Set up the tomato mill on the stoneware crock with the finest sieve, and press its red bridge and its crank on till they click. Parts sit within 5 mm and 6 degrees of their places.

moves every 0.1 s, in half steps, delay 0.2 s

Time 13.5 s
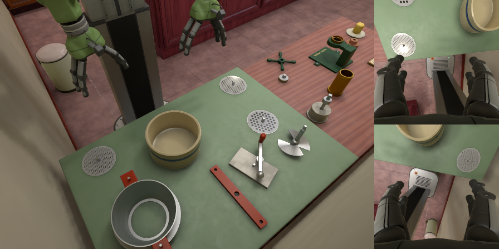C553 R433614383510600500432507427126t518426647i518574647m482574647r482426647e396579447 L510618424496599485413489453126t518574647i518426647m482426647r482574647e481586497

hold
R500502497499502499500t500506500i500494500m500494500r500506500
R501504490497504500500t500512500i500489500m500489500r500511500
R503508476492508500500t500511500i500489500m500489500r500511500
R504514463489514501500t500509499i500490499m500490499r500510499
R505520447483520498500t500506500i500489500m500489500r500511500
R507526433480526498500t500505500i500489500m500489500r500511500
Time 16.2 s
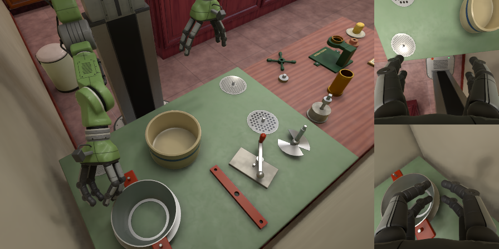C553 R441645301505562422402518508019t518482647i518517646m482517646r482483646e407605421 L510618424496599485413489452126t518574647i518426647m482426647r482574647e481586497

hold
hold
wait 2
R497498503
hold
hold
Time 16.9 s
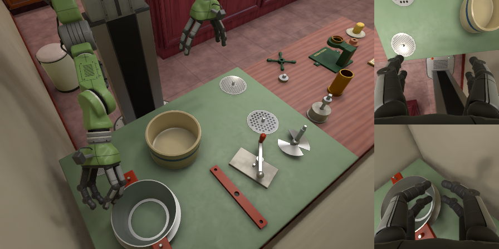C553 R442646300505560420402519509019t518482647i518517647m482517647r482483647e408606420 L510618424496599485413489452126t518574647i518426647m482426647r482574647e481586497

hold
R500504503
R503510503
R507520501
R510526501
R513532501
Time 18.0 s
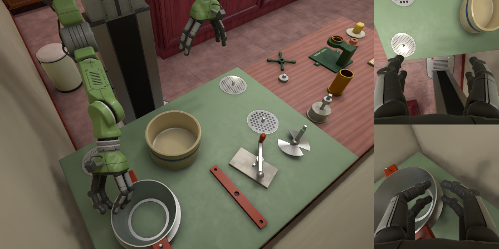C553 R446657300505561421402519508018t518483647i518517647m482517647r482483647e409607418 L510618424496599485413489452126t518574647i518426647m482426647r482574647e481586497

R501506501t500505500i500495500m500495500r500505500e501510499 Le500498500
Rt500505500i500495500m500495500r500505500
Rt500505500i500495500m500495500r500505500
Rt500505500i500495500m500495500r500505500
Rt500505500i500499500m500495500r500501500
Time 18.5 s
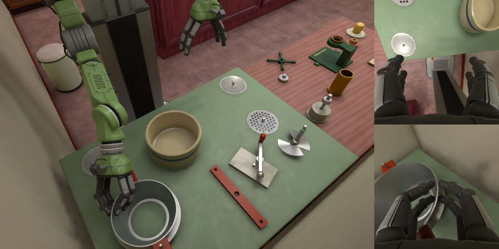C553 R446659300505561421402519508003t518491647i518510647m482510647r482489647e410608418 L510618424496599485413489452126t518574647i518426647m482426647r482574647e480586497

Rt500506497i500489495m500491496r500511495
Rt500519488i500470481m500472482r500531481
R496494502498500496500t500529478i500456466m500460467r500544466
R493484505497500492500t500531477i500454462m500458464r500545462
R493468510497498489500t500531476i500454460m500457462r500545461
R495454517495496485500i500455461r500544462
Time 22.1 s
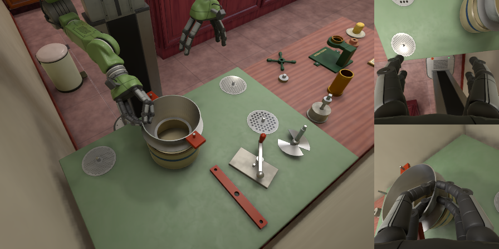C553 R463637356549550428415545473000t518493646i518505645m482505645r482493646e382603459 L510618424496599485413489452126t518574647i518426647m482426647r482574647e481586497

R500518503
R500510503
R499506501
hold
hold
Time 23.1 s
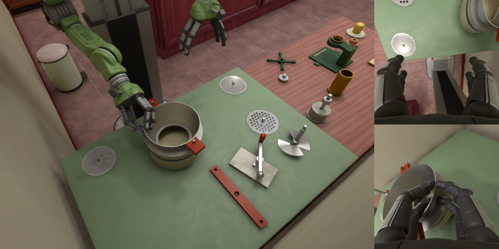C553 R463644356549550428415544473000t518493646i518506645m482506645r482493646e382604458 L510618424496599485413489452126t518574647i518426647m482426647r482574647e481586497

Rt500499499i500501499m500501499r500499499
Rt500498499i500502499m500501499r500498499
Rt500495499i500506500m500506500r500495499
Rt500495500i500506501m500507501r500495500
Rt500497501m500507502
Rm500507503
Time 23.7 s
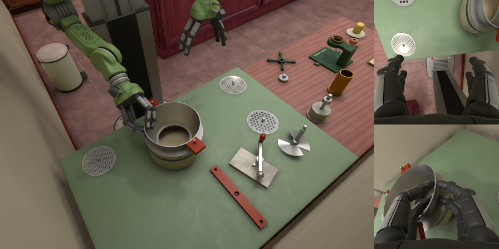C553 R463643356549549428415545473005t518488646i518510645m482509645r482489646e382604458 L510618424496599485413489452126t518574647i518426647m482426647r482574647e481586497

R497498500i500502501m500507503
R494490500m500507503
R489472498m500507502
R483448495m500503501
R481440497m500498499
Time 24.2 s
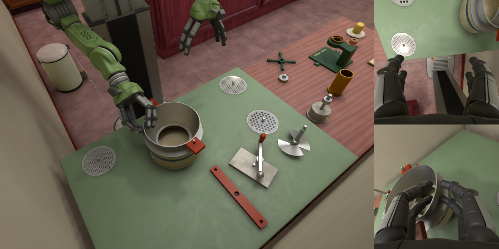C553 R463642357549549428415545473013t518485647i518515646m482516647r482485646e382604459 L510618425496599485413489452126t518574647i518426647m482426647r482574647e481586497

R483448498
R487466499m500497499
R494484500
hold
Rm500499500
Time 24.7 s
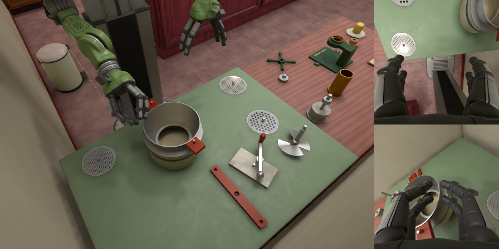C553 R459630356549549428415545473014t518485647i518515646m482516647r482485646e382601462 L510618425496599485413489452126t518574647i518426647m482426647r482574647e481586497

hold
hold
R493502493501502501500t500497500i500503500m500502500r500497500
R487504485503504503500t500494500i500506500m500506500r500494500
R475508471507508507500
R464512459512510511500
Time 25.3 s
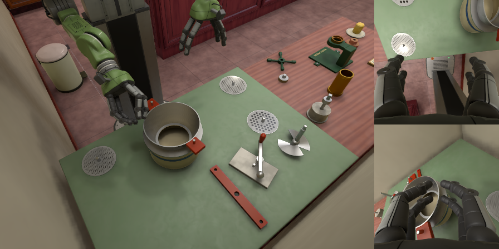C553 R458630355548550428414545474017t518484647i518516646m482516647r482484646e382601462 L510618425496599485413489452126t518574647i518426647m482426647r482574647e481586497

R452516443516514515500
R443520432521518516500
R436522428522520517500
R434526430522520520500
R434530442521522522500
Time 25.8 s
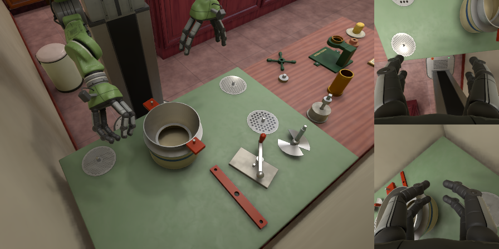C553 R444636339532566432407536492025t518479647i518521646m482521647r482479646e394603452 L510618425496599485413489452126t518574647i518426647m482426647r482574647e481586497

R439536460521522522500
R441544487521522522500
R445552510521522522500
R449558532519522520500
R457560545518520519500
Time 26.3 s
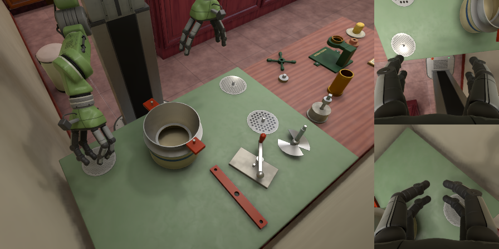C553 R428647331506582443403518515025t518479647i518521646m482521647r482479646e399604440 L510618424496599485413489452126t518574647i518426647m482426647r482574647e481586497

R464554548515518516500
R471542538512514514500
R479530527509510511500
R488520516506506505500
R495508509503504503500
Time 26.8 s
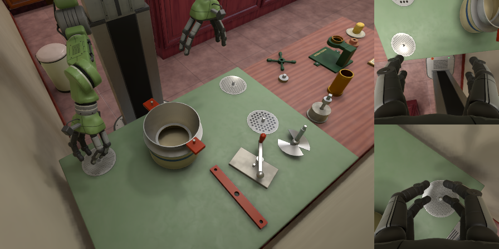C553 R418660342487588454405502530025t518479647i518521646m482521647r482479646e399604442 L510618424496599485413489452126t518574647i518426647m482426647r482574647e481586497

hold
hold
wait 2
R500504500
R500512500
R501520501
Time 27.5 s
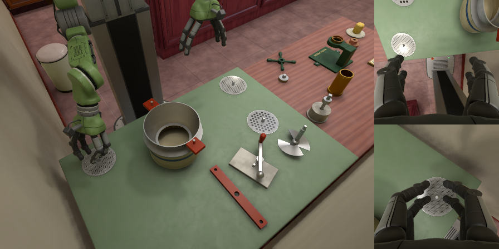C553 R418661343485588455405500532025t518479647i518521646m482521647r482479646e399604442 L510618424496599485413489452126t518574647i518426647m482426647r482574647e481586497

R501526501500498500500
R500528503
R497526503t500503500i500497500m500497500r500502500
R499520501t500505500i500495500m500494500r500504500
R499514501t500505500
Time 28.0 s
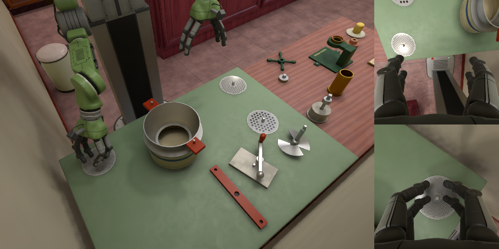C553 R418667343485588456405500531025t518479647i518521646m482521647r482479646e399605442 L510618424496599485413489452126t518574647i518426647m482426647r482574647e481586497

Rt500505500i500495500m500494500r500504500
Rt500505500i500495500m500494500r500504500
R501500501t500505500i500495500m500494500r500504500
Rt500505500i500495500m500494500r500504500
Rt500505500i500495500m500499499r500504500
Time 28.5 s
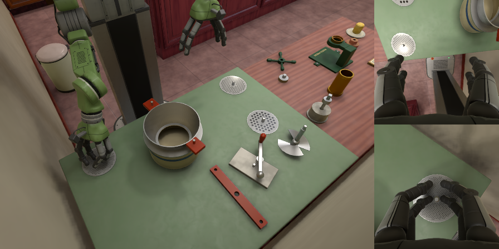C553 R418670343485588455405500531010t518488647i518514647m482513647r482485646e399606442 L510618425496599485413489452126t518574647i518426647m482426647r482574647e481586497

Rt500505500i500495500m500499499r500499500
Rt500505500i500495500r500499500
Rt500501499i500499499m500497499r500502499
Rt500503498i500494497m500493498r500508498
R499490501i500496497m500494498r500507498
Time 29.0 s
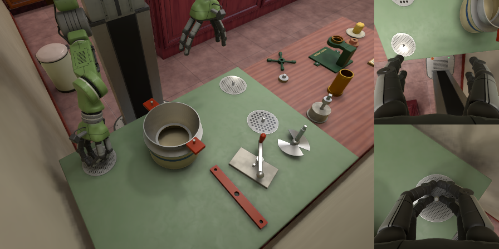C553 R418670343485588456405500531000t518494647i518508647m482512647r482486647e399606442 L510618424496599485413489452126t518574647i518426647m482426647r482574647e481586497

R500478500t500506497i500492496m500490496r500510496
R507458501500498500500t500502499i500497499m500495498r500505498
R516442503500496500500i500497499
R529426507500490500500
R541416508500486500500
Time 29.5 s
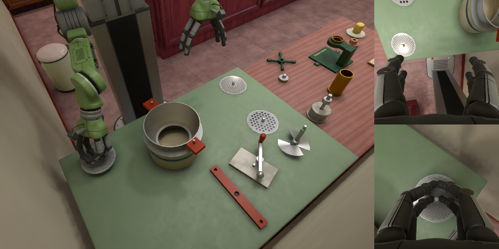C553 R419662343486588455405500530000t518494646i518507646m482511647r482487646e398604442 L510618424496599485413489452126t518574647i518426647m482426647r482574647e481586497

R553412510500482500500
R559412510500480500500
R561412513500478500500
R563412511501478499500
R567420512501478499500
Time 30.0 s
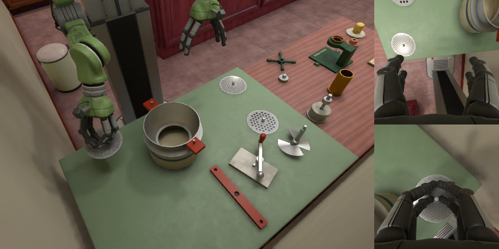C553 R431642345492588453401500516000t518494646i518507646m482512647r482487646e399601441 L510618424496599485413489452126t518574647i518426647m482426647r482574647e481586497

R571430514500478500500
R580446516500478500500
R589464516501478499500
R597482518501478499500
R601494519501478499500
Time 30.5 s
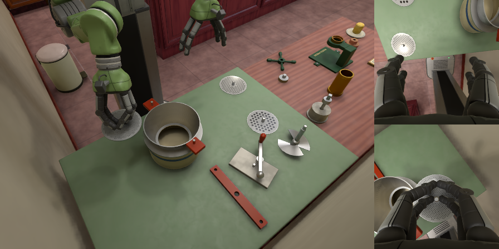C553 R453624349502588453400500494000t518494646i518507646m482512647r482487646e404596433 L510618424496599485413489452126t518574647i518426647m482426647r482574647e481586497

R603498521500478500500
R599502519500478500500e543500477
R584514517501482499500e536506481 Le500500500
R564532515501486499500
R539552511500492497500
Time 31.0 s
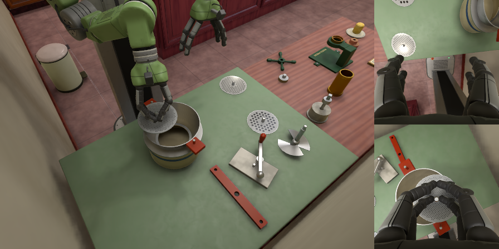C553 R477624353510588454403499477000t518494646i518507646m482512647r482487646e413595427 L510618424496599485413489453126t518574647i518426647m482426647r482574647e481586497

R519568506500496497500
R506572503
R499566501500498500500
R496548502
R496530502
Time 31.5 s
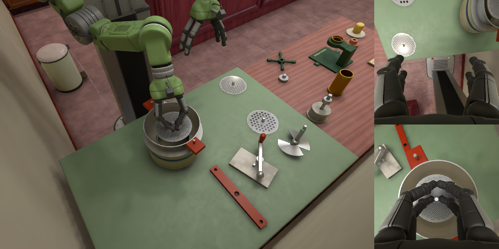C553 R485640354513589455404500472000t518494646i518507646m482512647r482487646e416598426 L510618424496599485413489452126t518574647i518426647m482426647r482574647e480586497

R499512501
hold
hold
hold
hold
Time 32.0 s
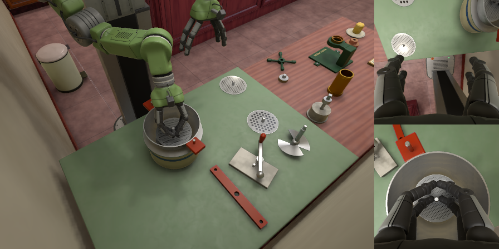C553 R485646354513589455404500472000t518494646i518507646m482512647r482487646e415600427 L510618424496599485413489452126t518574647i518426647m482426647r482574647e481586497

hold
hold
hold
R497504503499500499500
R497510503497500500500
R494518503
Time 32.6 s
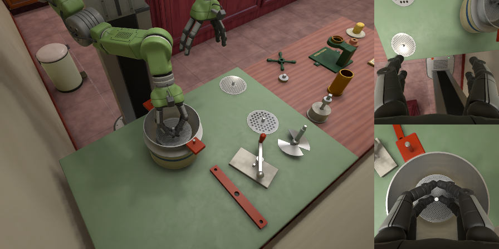C553 R485646354513589455404500472000t518494646i518507646m482512647r482487646e415600427 L510618424496599485413489452126t518574647i518426647m482426647r482574647e481586497

R496522502497500500500
R496524502
R499520501
R499514501
R499508501
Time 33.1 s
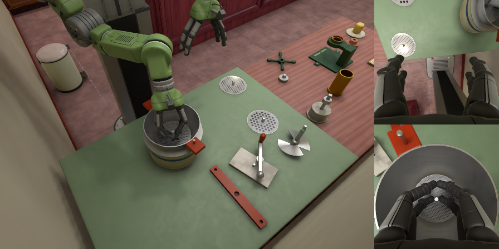C553 R484651354513588453404499472000t518494646i518507646m482512647r482487646e414602428 L510618424496599485413489452126t518574647i518426647m482426647r482574647e481586497

hold
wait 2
Rt500498500i500501500m500498499r500502499
Rt500490501i500508501m500505500r500496500
Rt500486500i500513500m500509500r500492500
Rt500488500i500512500m500509500r500492500
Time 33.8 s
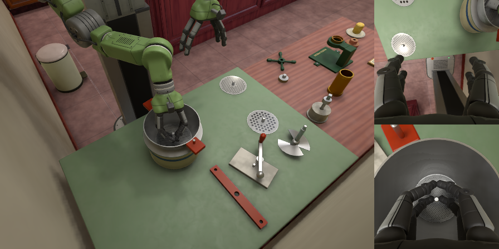C553 R484653354513588453404499472000t518493646i518508646m482512647r482487646e414602428 L510618424496599485413489452126t518574647i518426647m482426647r482574647e481586497

hold
Rm500503500
Rr500499500
R499498501
R499488501
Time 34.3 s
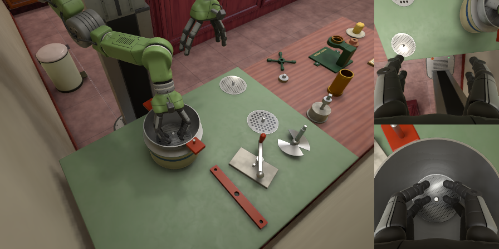C553 R484653354513588453404499472026t518479646i518521646m482521647r482479646e414602428 L510618424496599485413489452126t518574647i518426647m482426647r482574647e481586497

R499474501
R499456501
R499438501
R499418501
R499412501
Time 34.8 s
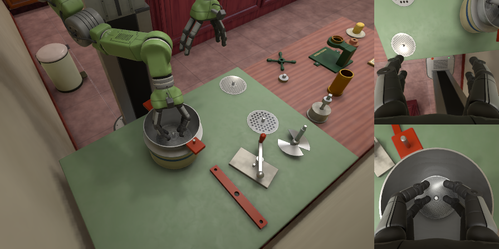C553 R485644354513587453404499472026t518479646i518521646m482521647r482479646e414600428 L510618424496599485413489452126t518574647i518426647m482426647r482574647e481586497

R499422501
R499444501
R499470501
hold
hold
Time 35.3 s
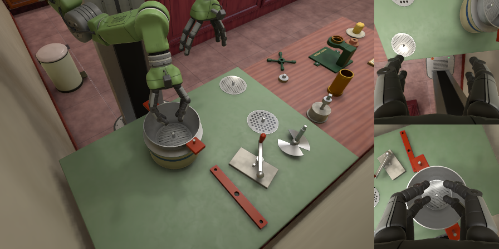C553 R484628354513588453404499472026t518479646i518521646m482521647r482479646e416596426 L510618424496599485413489452126t518574647i518426647m482426647r482574647e481586497

hold
R486496504500502500500 L504500496500498497500t500494500i500506500m500506500r500494500
R472494507 L514504488498496496500t500489500i500511500m500511500r500489500
R450490514500506500500 L526506478497492492500t500489500i500512500m500512500r500488500
R429484519500508500500 L538510467495488487500t500491500i500511500m500511500r500489500
R409480523500510500500 L553514454492484482500t500493500i500511500m500511500r500489500
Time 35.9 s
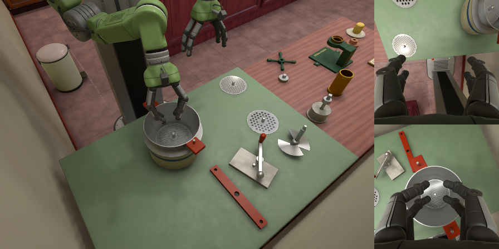C553 R482627355513588453404499473026t518479646i518521646m482521647r482479646e415596427 L511618423497599484413490451120t518568647i518432647m482432647r482568647e481586496

R399480525501512501500e441504544 L565516446492482479500t500495500i500511500m500511500r500489500e512518478
R395480526501512501500 L574518440492480476500t500495500i500511500m500511500r500489500
R397482528500512500500 L576518434490478475500t500494500i500511500m500511500r500489500
R405490524499512501500 L577520433487478475500t500492500i500511500m500511500r500489500
R417496520500510503500 L578520435485478475500t500491500i500512500m500512500r500488500
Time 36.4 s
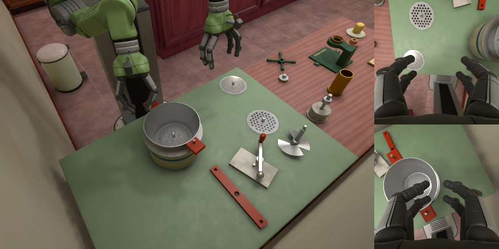C553 R456622361508588453402500482026t518479646i518521646m482521647r482479646e397596441 L529623409517596480421501438088t518555647i518451647m482451647r482549647e487592484

R440500516500508503500 L578520435485480475500t500491500i500512500m500512500r500488500
R461502510 L579522434485480475500t500491500i500512500m500512500r500488500
R480502507 L579522434485480475500t500492500i500512500m500512500r500488500
R493500502500502500500 L578522435482480475500t500490500i500507500m500507500r500493500
L576520434482480475500t500488500i500506500m500506500r500494500
